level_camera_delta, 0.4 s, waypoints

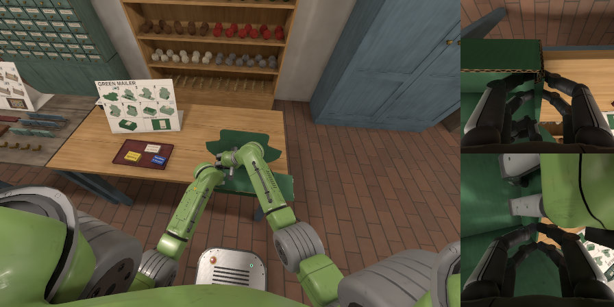R -47 704 428, -49 81 33, -86 -51 -4, 0, tips 19 -7 147, 18 5 147, -18 6 147, -18 -6 147. L -69 764 379, 5 91 41, -99 -1 15, 3, tips 19 10 143, 18 -9 142, -18 -8 143, -18 11 143. Base. Camera 807, 0 82 57, 100 0 0

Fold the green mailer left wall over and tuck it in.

R502516500500500500501t500503498i500495497m500494497r500506498 L500500500500500500497t500484492i500521489m500525485r500470480 B500500500
